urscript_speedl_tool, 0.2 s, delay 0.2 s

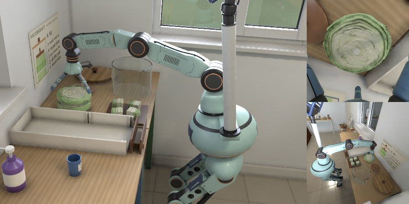R -372 821 1661, -1 100 0, -10 0 -100, 142, tips 0 -109 127, 95 55 129, -95 55 129. Base. Camera 924, 2 47 88, 100 -5 0

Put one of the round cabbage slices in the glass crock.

speedl(in_tool([0.003, -0.001, 0.105, 0.00, 0.00, 0.00]), a=5)
rq_move(1)
set_thumb([0.000, 0.000, 0.000])
set_index([0.000, 0.000, 0.000])
set_middle([0.000, 0.000, 0.000])
set_base([0.000, 0.000, 0.00])
